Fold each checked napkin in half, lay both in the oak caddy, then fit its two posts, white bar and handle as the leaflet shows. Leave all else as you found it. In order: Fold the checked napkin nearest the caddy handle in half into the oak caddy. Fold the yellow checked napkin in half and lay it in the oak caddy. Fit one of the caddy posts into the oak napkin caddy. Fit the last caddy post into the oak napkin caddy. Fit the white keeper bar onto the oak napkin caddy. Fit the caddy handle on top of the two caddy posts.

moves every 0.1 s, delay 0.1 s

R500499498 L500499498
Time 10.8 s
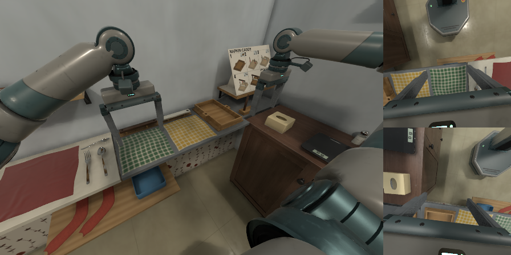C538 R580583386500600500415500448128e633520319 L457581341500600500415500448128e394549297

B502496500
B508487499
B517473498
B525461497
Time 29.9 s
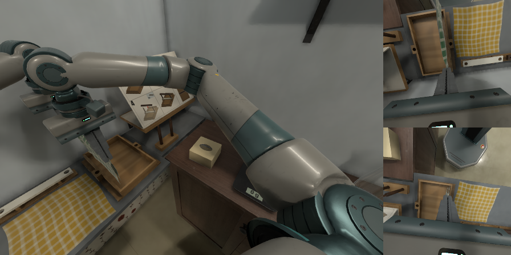C538 R433588323500600500441500419002e506537362 L391588353500600500442500419002e367541274

R495507505 L495507505
R490516511 L490517510
R490528512 L490529512
R495536510 L494536510
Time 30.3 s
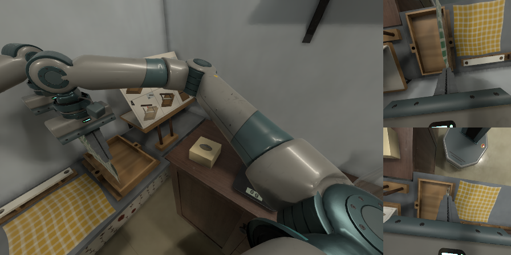C538 R431591325500600500441500419002e506538362 L389591355500600500442500419002e367542275

R501540508 L501539508
R506539509 L507538509
R512536513 L512535513
R515532518 L515532518
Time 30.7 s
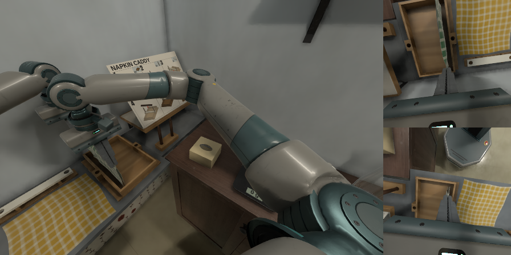C538 R431603328500600500441500419002e506546364 L389603358500600500442500419002e368548276

R517530522 L517530522
R518529524 L518528523
R518528524 L518528523e524514523
R518527523 L518527523e526512523
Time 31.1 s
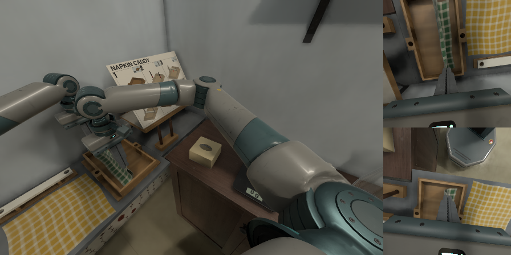C538 R436613334500600500441500419002e513553367 L393613365500600500442500419002e373554282

R518526522 L517527522
R517526521 L517526521
R515524519 L515524519
R513522517 L514522518
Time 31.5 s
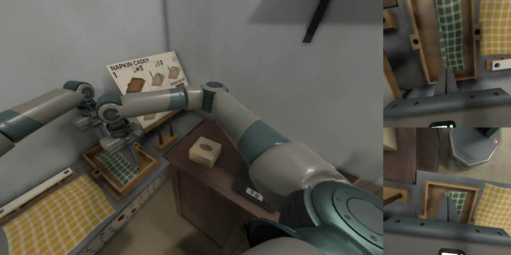C538 R441621341500600500441500419002e520558369 L398622372500600500442500419002e380558288

R512521516 L512521516
R511519514 L511519514
R508514510 L508513509
hold
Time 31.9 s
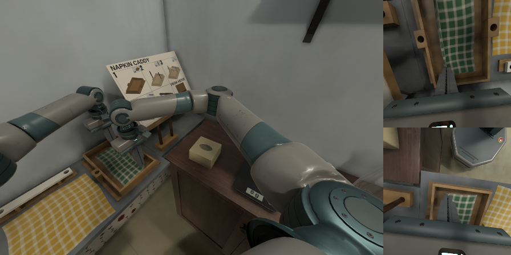C538 R445628347500600500441500419002e526562370 L402628377500600500442500419002e387561293

L502502501
R501501500
Re500499500
hold
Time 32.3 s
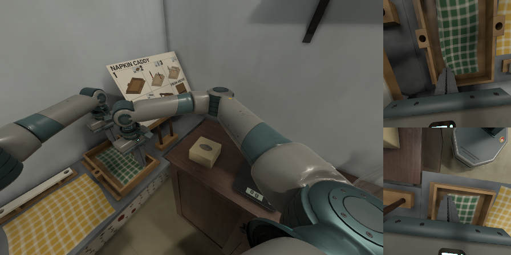C538 R446629348500600500441500419002e527564371 L403629378500600500442500419002e389562294

hold
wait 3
L500499498
L499499498
hold
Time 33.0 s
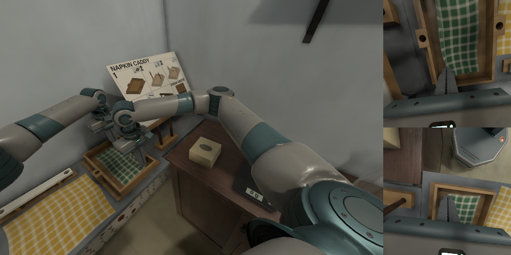C538 R446629348500600500441500419002e527563371 L403630378500600500442500419002e389563294

hold
hold
R500499499
hold
hold
hold
R500499499
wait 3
R500499499500500500524 L500499499500500500524
